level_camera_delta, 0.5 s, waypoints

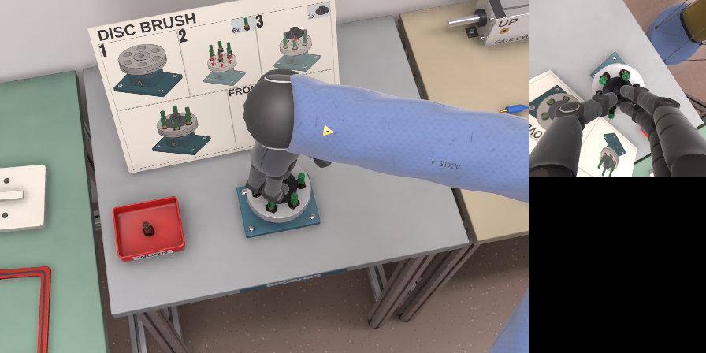R 18 1075 473, 0 100 0, -54 0 -84, 4, tips 0 -12 176, 15 13 179, -15 15 178. Base. Camera 2098, -1 92 40, 100 1 0

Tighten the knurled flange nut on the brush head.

R500503500500606500496t500528484i500475488m500476489
